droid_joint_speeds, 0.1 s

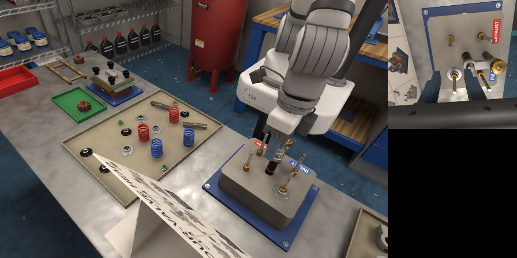R joints -20 16 124 1 39 110, 449 144 202, 0 1 -100, -100 1 0, 37. Torso joints 544. Base. Camera 841 207 570, -59 -44 -68, -64 77 6

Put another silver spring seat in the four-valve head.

[0.66, -0.01, 0.24, 0.00, -0.22, -0.66, 0.66, 0.000, 0.000, 0.000, 0.00]
